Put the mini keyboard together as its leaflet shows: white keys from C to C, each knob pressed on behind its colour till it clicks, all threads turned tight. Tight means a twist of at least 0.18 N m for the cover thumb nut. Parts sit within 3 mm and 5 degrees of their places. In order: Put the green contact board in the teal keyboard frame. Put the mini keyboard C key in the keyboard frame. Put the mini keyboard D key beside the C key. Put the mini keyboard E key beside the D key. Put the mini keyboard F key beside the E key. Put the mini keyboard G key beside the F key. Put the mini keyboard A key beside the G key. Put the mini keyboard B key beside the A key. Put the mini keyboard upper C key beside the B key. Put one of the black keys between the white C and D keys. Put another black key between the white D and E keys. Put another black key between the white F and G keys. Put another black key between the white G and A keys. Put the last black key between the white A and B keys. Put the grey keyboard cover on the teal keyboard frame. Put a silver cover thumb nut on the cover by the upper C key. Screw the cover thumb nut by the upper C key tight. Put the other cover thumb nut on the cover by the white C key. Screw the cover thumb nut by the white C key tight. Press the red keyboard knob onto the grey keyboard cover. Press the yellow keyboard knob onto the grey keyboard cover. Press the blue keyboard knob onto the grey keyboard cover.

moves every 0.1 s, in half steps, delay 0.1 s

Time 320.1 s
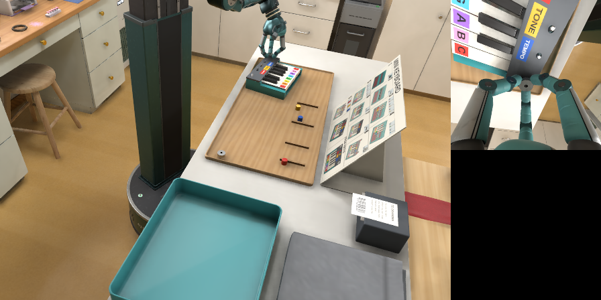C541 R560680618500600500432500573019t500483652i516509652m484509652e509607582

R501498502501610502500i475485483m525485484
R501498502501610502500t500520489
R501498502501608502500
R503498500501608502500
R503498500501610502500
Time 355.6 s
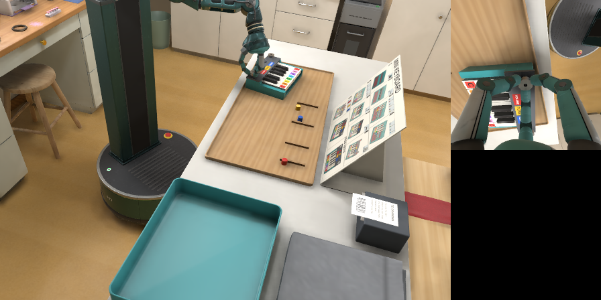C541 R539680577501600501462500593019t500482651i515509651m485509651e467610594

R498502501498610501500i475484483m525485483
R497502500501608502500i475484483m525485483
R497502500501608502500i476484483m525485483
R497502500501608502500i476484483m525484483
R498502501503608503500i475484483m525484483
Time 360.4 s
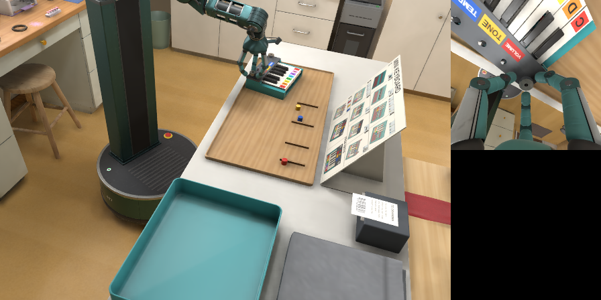C541 R539680577501600499499499400039t500472653i524514652m476514652e480604581

R500498500500396503500
R500498500500398503500
R501500502500396500500
R501500502500396500500
R500498500498396501500
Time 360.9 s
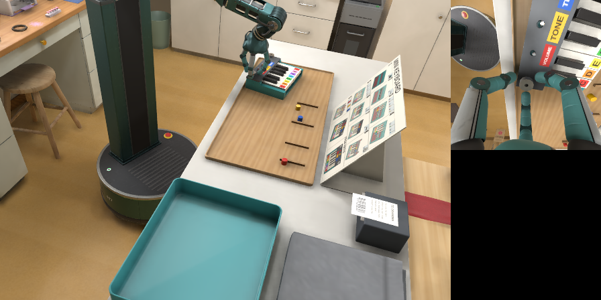C541 R539680577501600500577499436039t500472653i524514652m476514652e494595581

R500498500498396501500
R500500503498396501500
R500500503500398500500
R500500500500398500500
R500500500497396500500
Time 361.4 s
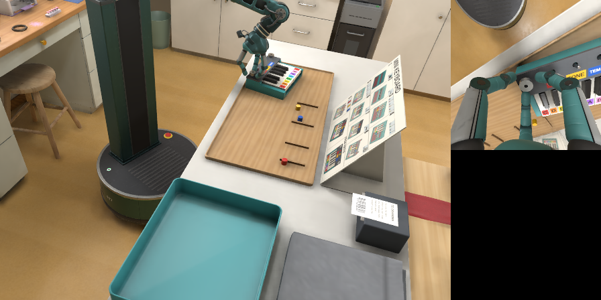C541 R539680577500600501592500539039t500472653i524514652m476514652e494596590

R498502501497396500500
R498502501499396498500
R498500501500396500500
R498500501500396500500
R500500500499398498500
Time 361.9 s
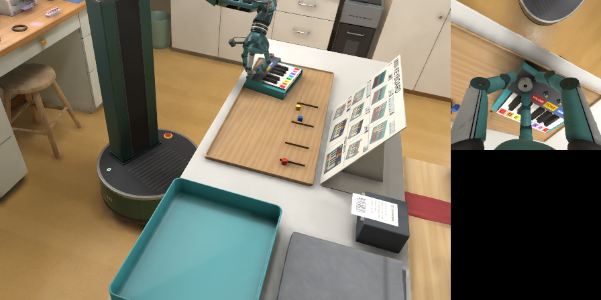C541 R539680577500600500527500596039t500472653i524514652m476514652e480605594

R498500501499398498500
R498500501500396500500
R497502500502396499500
R499500498500404497500
R500500500500410497500
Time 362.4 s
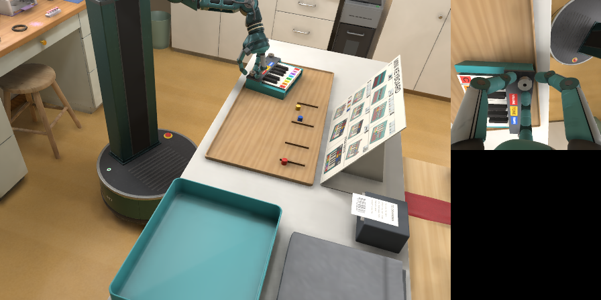C541 R539680577499600500435500576039t500472653i524514652m476514652e463611594

R502500499502430499500
R502500499502466499500
R500502500500490500500
hold
hold
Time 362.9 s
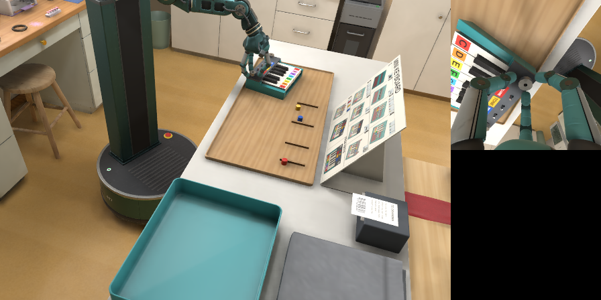C541 R539680577500600500406500535039t500472653i524514652m476514652e458612592

hold
Rt500503499i498499500m501499500
Rt500509499i493496500m506497500
Rt500512500i490494500m510494500
Rt500503500i497498499m503498500
Rt500507497i490494495m509495496
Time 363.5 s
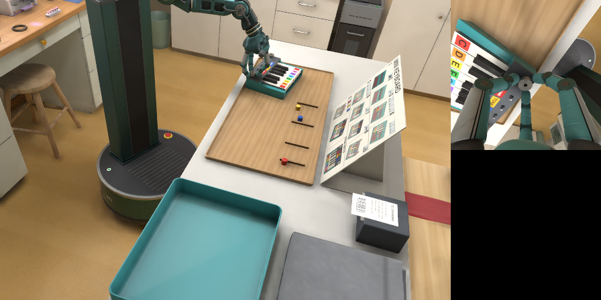C541 R539680577500600500406500535026t500479652i518511653m481511652e458612592

Rt500515492i481489488m518490489
R498500501500504500500t500516491i480488488m519489488
R498498501500534500500t500514493i483490490m516491491
R498498501500570500500
R498498501500592500500t500516492i481489488m518489489
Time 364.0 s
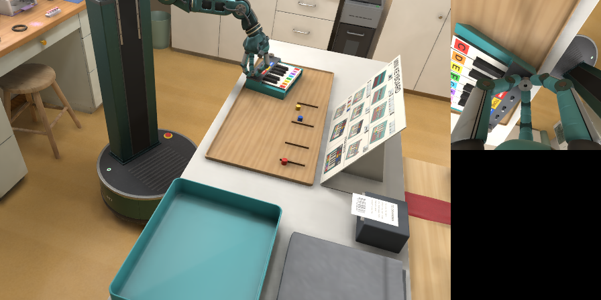C541 R539680577500600500414500551020t500481651i515509651m485509651e459612593

R498498501500604500500t500518490i479487486m521488486
R498498501500610500500t500520489i476486484m523486484
R498498501500610500500i477486484
R498498501501610502500i477486484
R498498501500610503500i477486484m523486484
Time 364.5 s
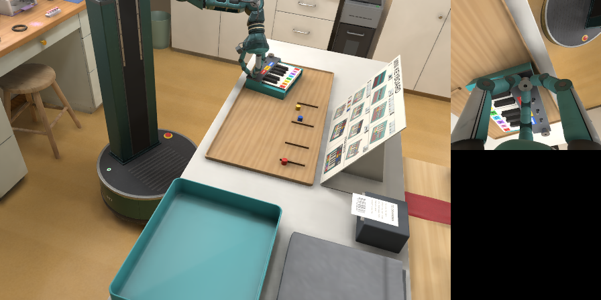C541 R539680577501600500486500599019t500482651i515509651m485509651e471609595

R498498501500608503500
R497498500501608502500
R497498500500608500500
R497498500500610500500
R497498500501610502500
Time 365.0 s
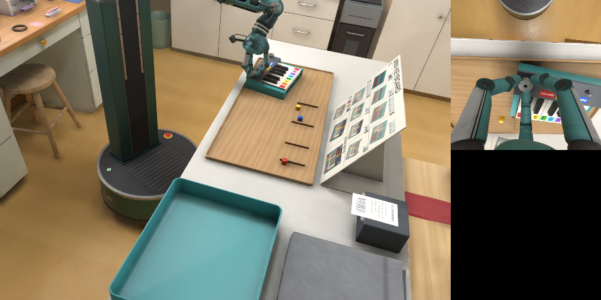C541 R539680577501600499584500554019t500482651i515509651m484509651e494596590

R497498500503610500500
R497496500502608499500
R499496498500608500500
R499498498502610499500i477486484m523485484
R499498498502610499500i477485484m523485484
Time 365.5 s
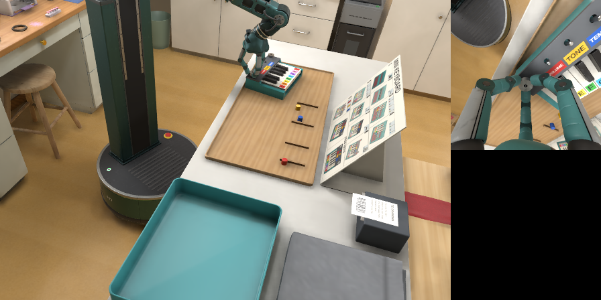C541 R539680577500600499593500464019t500482651i515509651m485509651e497592583

R499498498502608499500i477485484m523485484
R499498498500608497500i477485484m523485484
R500498497500610497500i477485484m522485484
R502498499500612497500i477485484m522485484
R500496500497610497500i477485484m522485484
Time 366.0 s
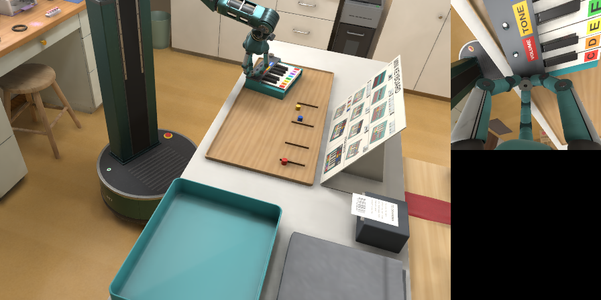C541 R539680577499600500506500400019t500482651i515509651m485509651e479604581

R500496500497610497500i477485484m522485484
R502498499499610496500i477485484m522485484
R500496497499610496500i477485484m522485484
R502496499499586496500i477485484m522485484
R502496499497542497500i477485484m522485484
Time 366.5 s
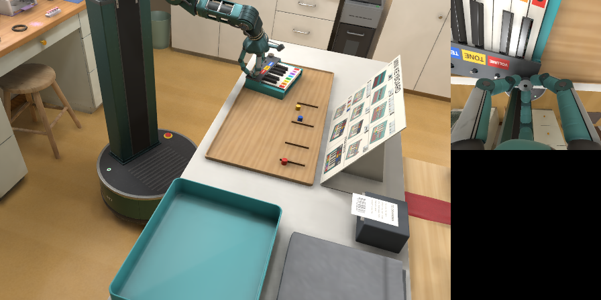C541 R538680577499600501419500442019t500482651i515509651m485509650e463611588

Ri477485484m522485484
Ri477485484m522485484
Rt500517491i480486487m519486487
Rt500513494i485489491m514489491
Ri485489491m514489491
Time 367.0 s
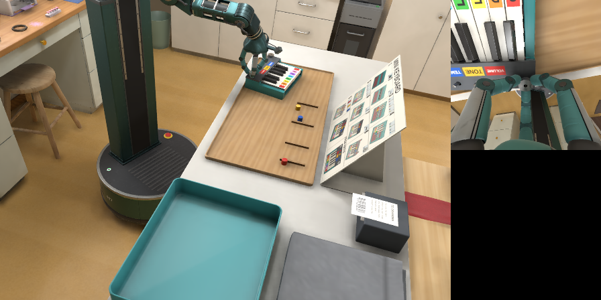C541 R538680577499600500413500451019t500482651i515509651m485509651e461611588

R503492497i485489491m514489491
Ri485489491m515489491
Rt500515492i484488489m516488489
Rt500517491i481486487m519486487
Rt500519490i478485485m521485485
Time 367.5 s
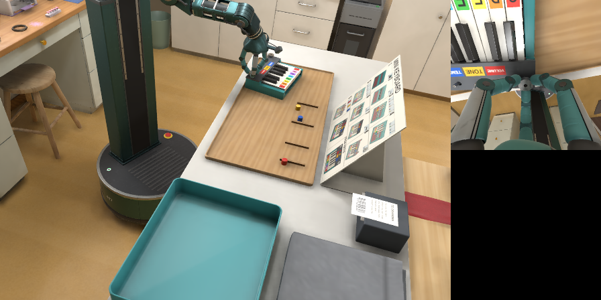C541 R539680577500600500413500451019t500482651i515509651m484509651e461611588

Rt500520489i477484484m522484484
Rt500511494i487491492m513491492
Rt500501500i499499500m501499500
Rt500499500i501500500m499500500
Rt500498500i501501500m499501500
Ri501501499m499500499
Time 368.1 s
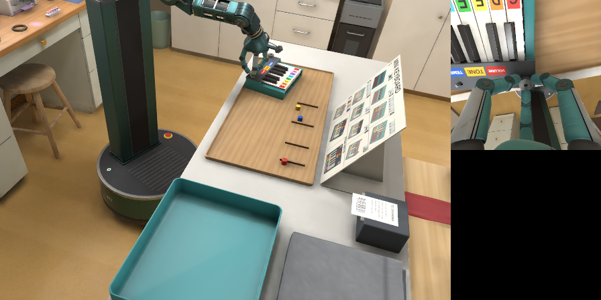C541 R539679577500600500413500451024t500480651i517510652m482511652e462611588

Rt500497500i502501499m499501499
Rt500495500i506503500m496503500
Rt500495501m495503501
Rt500496501
Rt500497501i502501501
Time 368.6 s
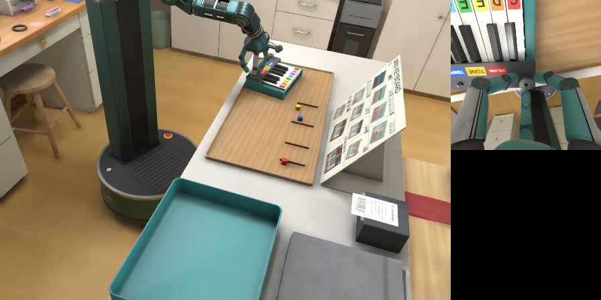C541 R539679577500600500413500451036t500474652i523513652m477513652e462611588

R500500500500480500500
R500500500500436500500
R500500500500402500500
R502500499500392500500
R502500499501392502500
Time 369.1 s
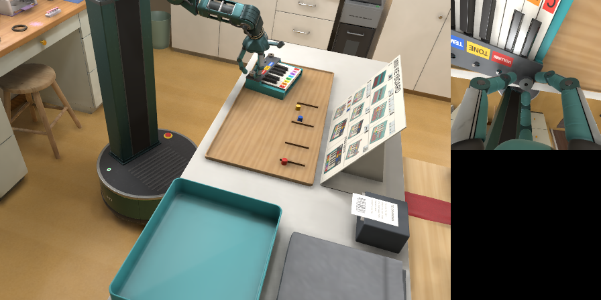C541 R539679577501600499450500414038t500472653i524514653m477513652e467610585

R500500500500390503500
R500500500500390503500
R500498500500390503500
R500498500501390502500
R500498503501392502500
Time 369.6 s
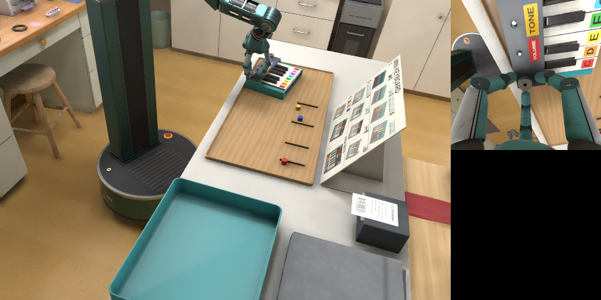C541 R539679576501600500558499419038t500472653i524514653m477513652e490597580

R498498501498392501500
R500500500498390501500
R501500502498392501500
R501498502498392501500
R498500501498390501500
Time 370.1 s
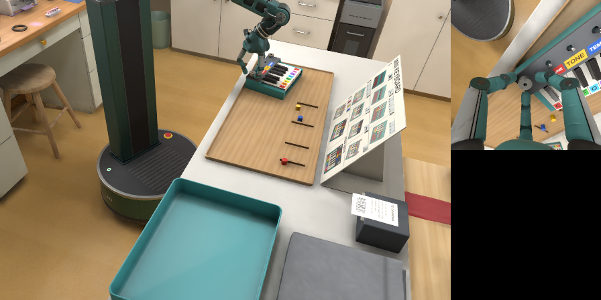C541 R539679576500600500600500508038t500472653i524514653m477513652e498592586

R498500501499390498500
R498500501499392498500
R498500501497392500500
R501500502497390500500
R498500501500390500500
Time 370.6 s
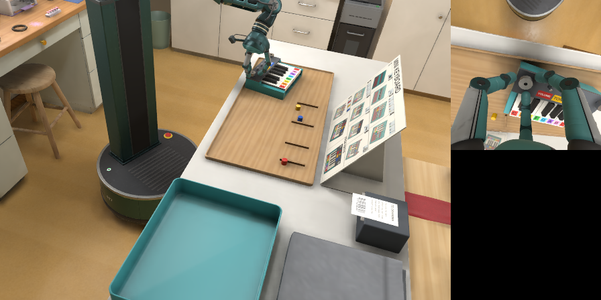C541 R539679577500600500543500590038t500472653i524514653m477513652e483603594

R498500501500392500500
R500502500499392498500
R498502501499390498500
R497500500502390499500
R499500498502396499500
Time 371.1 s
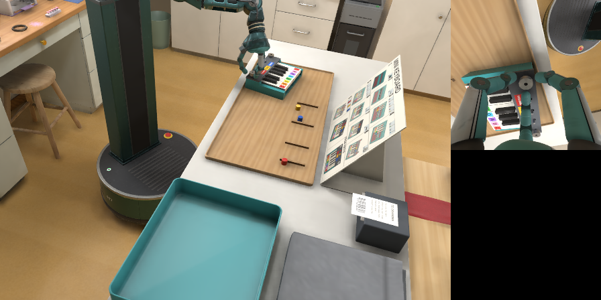C541 R539679577499600500443499582038t500472653i524514653m477513652e464611594

R500500500500406497500
R500500500500414497500
R502500499502446499500
R502500499502482499500
hold
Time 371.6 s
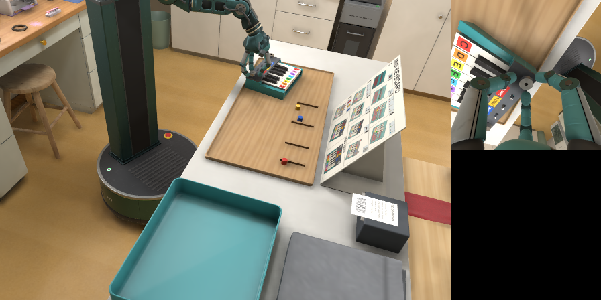C541 R539679577500600500406500535038t500472653i524514653m477513652e458612592

R498500501500500500500
R500500500t500502500i498499500m501499500
Rt500508500i493496500m506497500
Rt500512500i490494500m510494500
Rt500503499i497498499m503499499
Rt500509496i488493494m511494495
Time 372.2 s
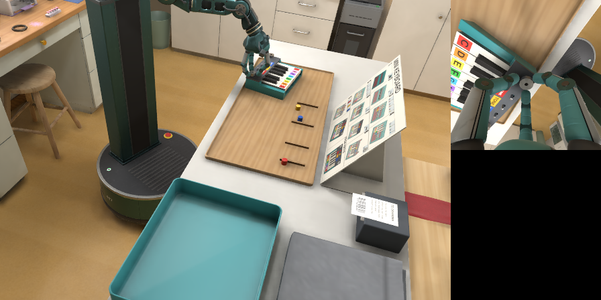C541 R539679577500600500406500535026t500480653i519511653m481511652e458612592

Rt500516491i478487486m520488487
R500500500500504500500t500522488i472484481m527485482
R498500501500534500500t500516492i478487487m520488488
R498498501500566500500t500513494i481489489m518490490
R498498501500586500500
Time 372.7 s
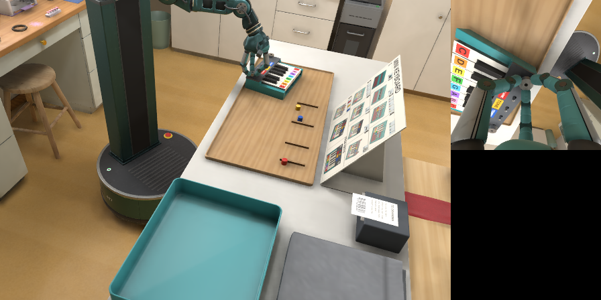C541 R539679577500600500418500558020t500482651i516509652m484509651e459612593

R498498501500600500500t500516492i479488487m520488488
R501500502500608500500t500518490i476486484m523487485
R501500502500610500500t500521489i474485482m525486483
R501498502500610500500t500520489
R501498502501610502500
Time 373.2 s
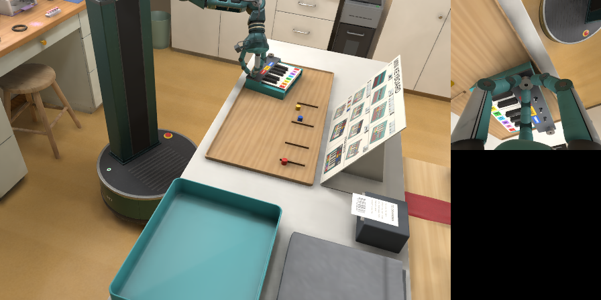C541 R539680576501600500494500600019t500482651i516509651m485509651e471609594

R501498502501610502500
R501498502501610502500
R501498502501610502500
R501498502503610500500
R503498500503610500500
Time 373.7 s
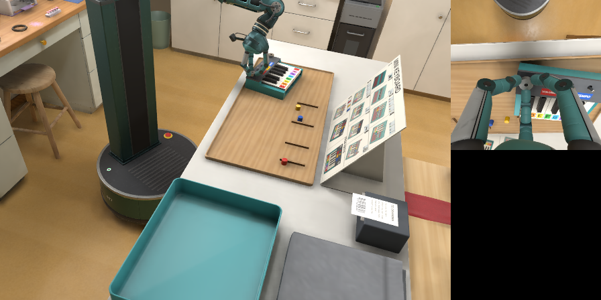C541 R539680576501600499588500547019t500482651i516509651m485509651e493597590

R503498500503610500500
R503498500503610500500
R503498500502610499500
R503498500503610497500
R503498500503610497500
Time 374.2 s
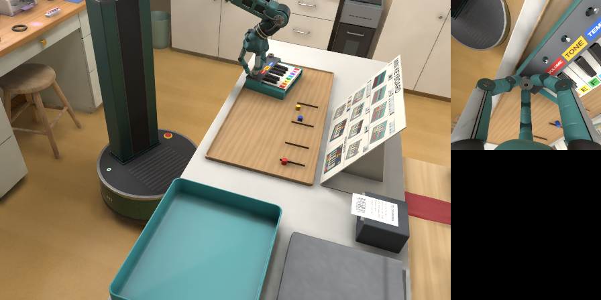C541 R539680577500600498590500457019t500482651i516509651m485509651e498592583

R503498500503610497500
R502498499502612496500
R502498499502612496500
R502498499500610497500
R502498499500610497500
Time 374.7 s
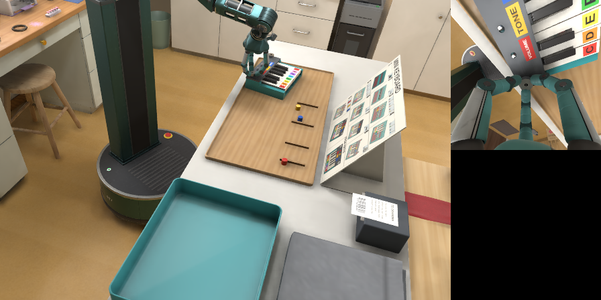C541 R539680577499600499508499400019t500482651i516509651m485509651e483602581

R502498499502610496500
R502498499502612496500
R502496499500610497500
R502496499499588496500
R502496499499546496500
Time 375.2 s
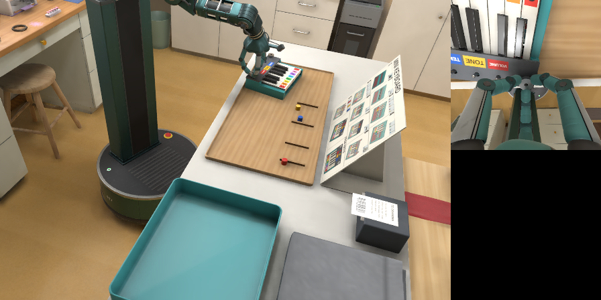C541 R539680577499600500416499446019t500483651i516509651m485509651e463611588

hold
Rt500515492i480488488m519488488
Rt500514493i482489489m517490490
Rt500508497i490494495m510494495
Rt500501500i499499500m501499500
Rt500499500i501500500m500500499
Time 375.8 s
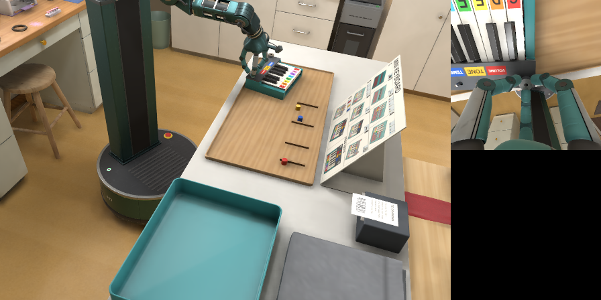C541 R539679577500600500413500451021t500482652i516509652m484509651e462611588

R500498500t500499499m500500499
Rt500498499i501501499m499500499
Ri502501499m499501499
Rt500494501i506503500m495503500
Rt500494501m495503501
Rt500495501
